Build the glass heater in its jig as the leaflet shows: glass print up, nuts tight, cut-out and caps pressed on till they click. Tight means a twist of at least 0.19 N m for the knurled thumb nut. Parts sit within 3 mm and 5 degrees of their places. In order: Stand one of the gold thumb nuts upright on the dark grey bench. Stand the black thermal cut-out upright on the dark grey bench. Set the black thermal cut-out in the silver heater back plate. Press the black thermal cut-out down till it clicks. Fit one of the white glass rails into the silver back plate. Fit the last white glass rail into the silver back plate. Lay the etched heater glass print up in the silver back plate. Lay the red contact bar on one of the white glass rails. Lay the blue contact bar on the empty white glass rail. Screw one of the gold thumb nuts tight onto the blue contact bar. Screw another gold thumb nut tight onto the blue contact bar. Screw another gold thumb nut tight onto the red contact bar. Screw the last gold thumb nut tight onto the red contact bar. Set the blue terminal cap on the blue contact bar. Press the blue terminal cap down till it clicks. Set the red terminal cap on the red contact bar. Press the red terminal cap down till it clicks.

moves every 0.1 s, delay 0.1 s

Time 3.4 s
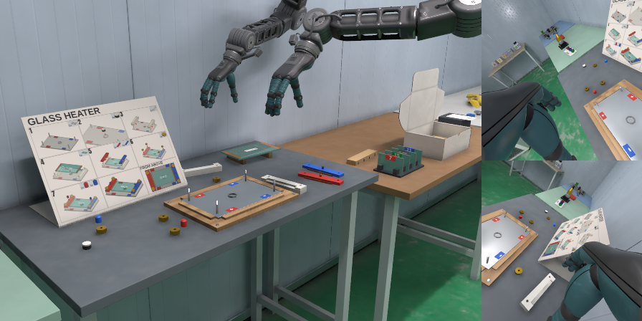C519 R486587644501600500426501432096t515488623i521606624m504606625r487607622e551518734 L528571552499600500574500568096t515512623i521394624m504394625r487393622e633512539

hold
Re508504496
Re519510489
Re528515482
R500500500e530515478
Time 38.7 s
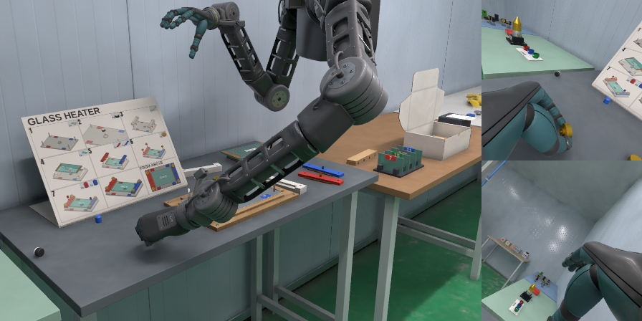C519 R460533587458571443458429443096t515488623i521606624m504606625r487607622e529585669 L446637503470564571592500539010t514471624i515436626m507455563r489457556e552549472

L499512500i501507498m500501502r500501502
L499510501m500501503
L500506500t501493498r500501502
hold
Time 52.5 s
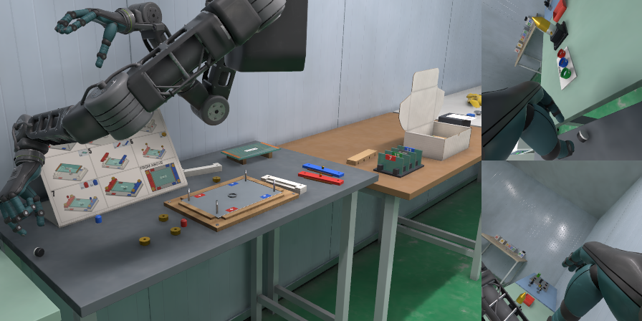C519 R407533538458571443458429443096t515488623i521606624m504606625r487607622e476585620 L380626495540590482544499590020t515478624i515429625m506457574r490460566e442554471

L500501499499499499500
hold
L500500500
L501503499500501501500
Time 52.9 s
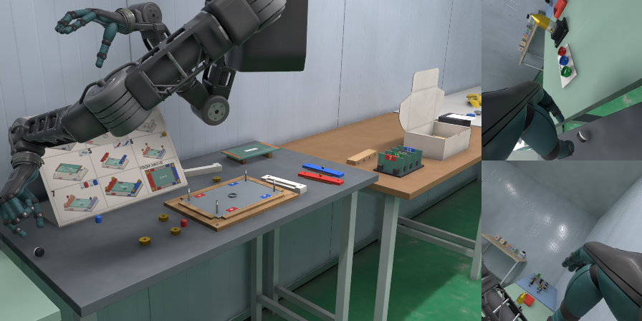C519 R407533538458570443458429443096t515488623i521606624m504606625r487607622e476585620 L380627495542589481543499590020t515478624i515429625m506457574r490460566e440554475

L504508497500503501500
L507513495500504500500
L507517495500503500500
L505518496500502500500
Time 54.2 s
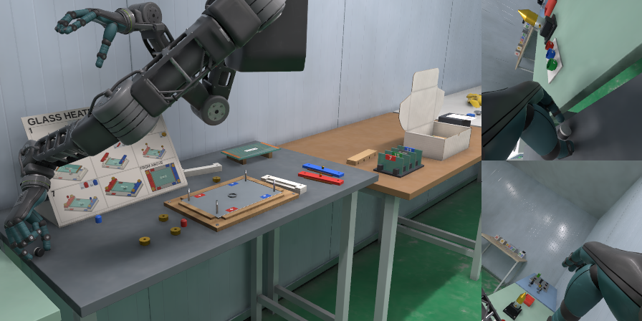C519 R407533538458571443458429443096t515488623i521606624m504606625r487607622e476585620 L383640493541589478548500588019t515477624i515429625m506457574r490460566e444558477

Li500504500
Lt500496500i500505500
Lt500496500i500505500
Li500505500
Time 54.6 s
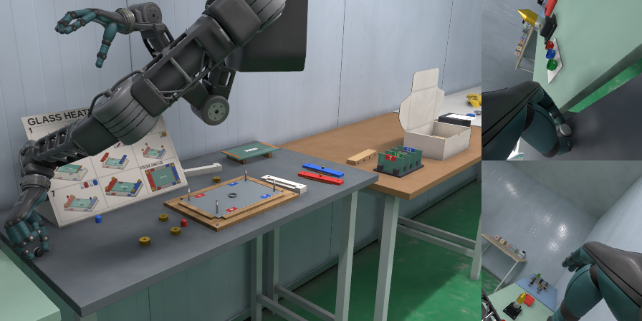C519 R407533538458571443458429443096t515488623i521606624m504606625r487607622e476585620 L383640493541589478548500588011t515472624i515434625m506457574r490460566e444558477

Lt500496500i500505500
Lt500496500i500503500
Lt501497499i501504499
L500501500t501493498i501508497m500500498r500499498
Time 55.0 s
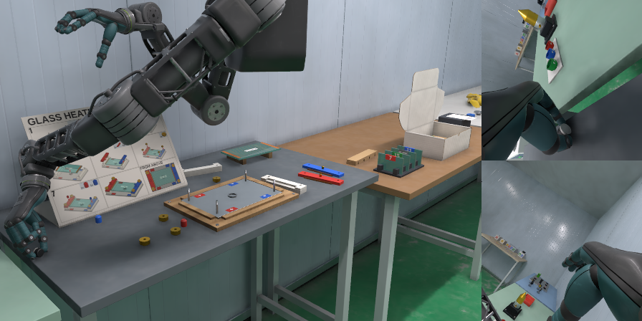C519 R407533538458571443458429443096t515488623i521606624m504606625r487607622e476585620 L383640493541589478548500588007t515469625i515437626m506457574r490460566e444558477

Lt501490497i502512496m500500497r500500497
Li502510497m500500497r500500497
Lt501488497i502510497m500500497r500500497
Lm500500497r500500497
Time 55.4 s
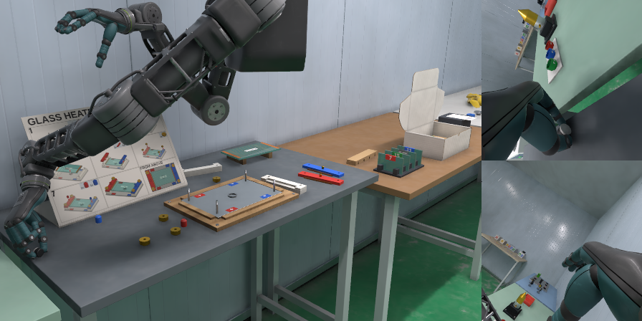C519 R407533538458570443458429443096t515488623i521606624m504606625r487607622e476585620 L383640492541589478548500588006t515469624i516439625m506457571r490460563e444558477

L500498500m500500497r500500497
L500493500e498495494
L499489500i501511497m500500497r500499497
L499487500
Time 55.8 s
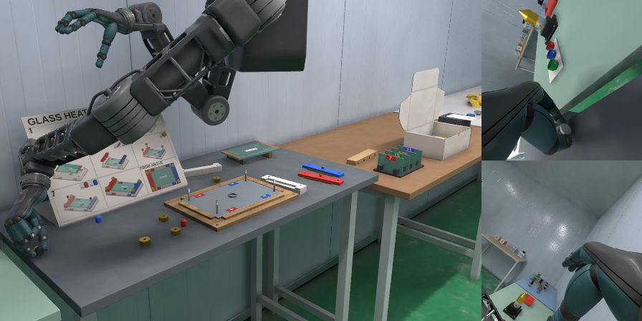C519 R407533538458571443458429443096t515488623i521606624m504606625r487607622e476585620 L383639493541589478548500588006t515468624i516439625m506456568r490460559e443558476

L504490501504502504500
L512495501510505511500t502489497m500500497r500499499
L519499500515507516500
L522500500518508519500
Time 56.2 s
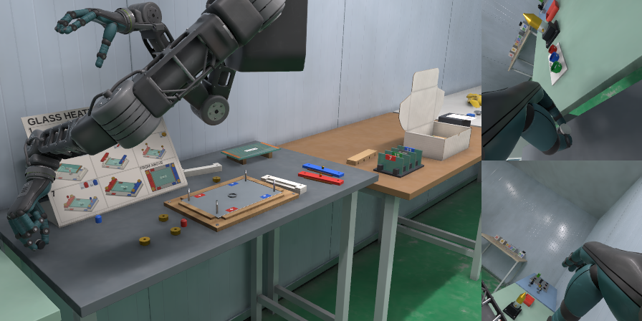C519 R407533538458570443458429443096t515488623i521606624m504606625r487607622e476585620 L386636493528595487553496585006t515468624i515439625m507456564r490458557e449557461

L521500502519508520500m500499499r499499499
L522500502519509520500
L522500503519509520500e540491456
L522501502519509520500
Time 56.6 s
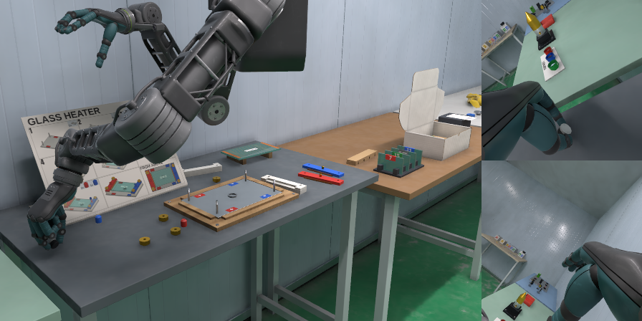C519 R407533538458570443458429443096t515488623i521606624m504606625r487607622e476585620 L393636494503600509563491577006t515468624i515439625m507455563r489457556e462557445

L521502502519509521500
L521503502519509521500
L521502502519509520500
L520502501519509520500
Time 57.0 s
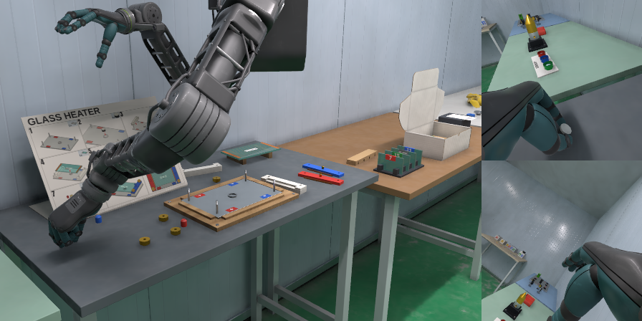C519 R407533538458571443458429443096t515488623i521606624m504606625r487607622e476585620 L401636496478591536575493566006t515468624i515439625m507455563r489457556e478553431

L519503502519508520500
L518504503517508518500
L516503503515508517500e537511502
L511504502511506512500e532514506
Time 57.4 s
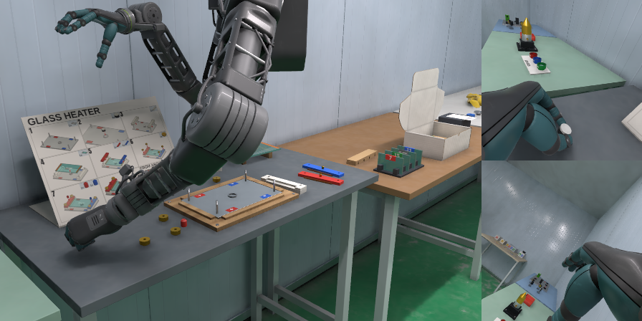C519 R407533538458571443458429443096t515488623i521606624m504606625r487607622e476585620 L408636498462571560583498555006t515468624i515439625m507455563r489457556e493552425

L507509500e520513507
L500509500e508510507
L498508500e505509507
L500506500
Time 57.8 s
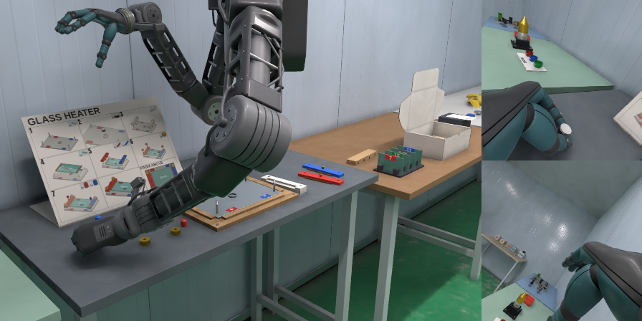C519 R407533538458570443458429443096t515488623i521606624m504606625r487607622e476585620 L410639499459563566585500552006t515468624i515439625m507455563r489457556e502556428

L500503500
hold
hold
L500501500
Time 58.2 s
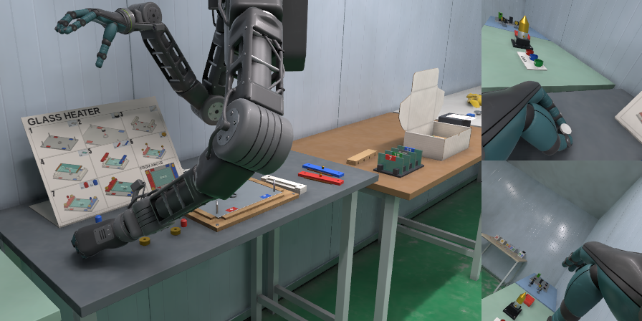C519 R407533538458570443458429443096t515488623i521606624m504606625r487607622e476585620 L410640498459563566585501552006t515468624i515439625m507455563r489457556e503558429

L501502499e505503502
hold
L501501500
hold
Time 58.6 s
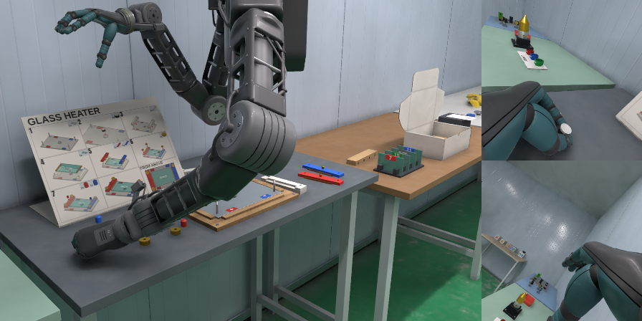C519 R407533538458571443458429443096t515488623i521606624m504606625r487607622e476585620 L410641498459563566585500552006t516468624i515439625m507455563r489457556e504559429

hold
Lt500494498i501506498
Lt499500500i500501500
Lt500502500i500498500
Lt500504500i500496500
Lt500510500i500490500m500500502r500501502
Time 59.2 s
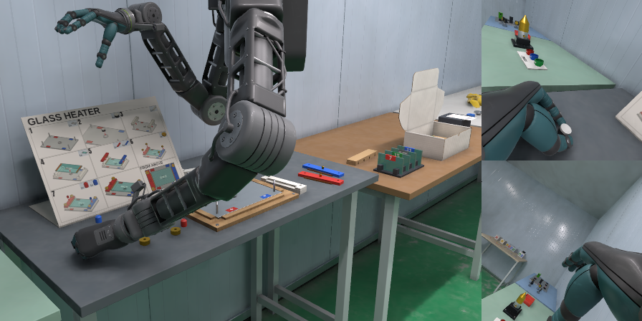C519 R407533538458570443458429443096t515488623i521606624m504606625r487607622e476585620 L410641498459563566585501552009t516470624i515437626m507455563r489457556e504559430

Lt500510500i500490500m500501505r501502506
Lt499507500i499494500m500500506r501503507
Li500499500m500500506r500502506
Lt499500500m500500506r500500504
